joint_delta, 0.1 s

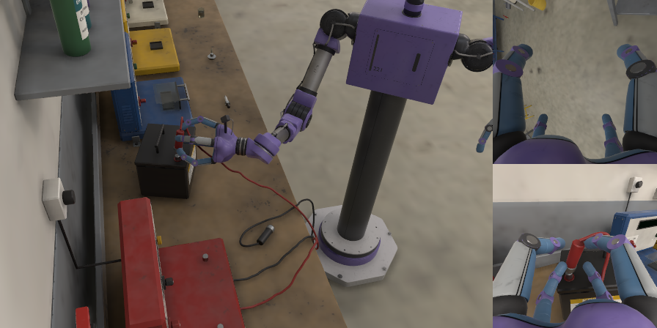R joints 33 8 82 76 94 -9, 697 -584 256, 21 -98 -2, -69 -13 -71, 58, tips 0 -39 179, 39 0 180, 0 39 179, -38 0 179. L joints 25 115 135 -114 88 -69, 475 416 384, 55 20 -81, 10 -98 -18, 195, tips 0 110 179, 110 0 179, 0 -110 179, -110 0 179. Camera 1775 34 1355, -67 -24 -70, -37 93 3

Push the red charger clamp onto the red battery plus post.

R499500500499497501501t500500500i503497500m499501500r499500500 L500500500500500500500
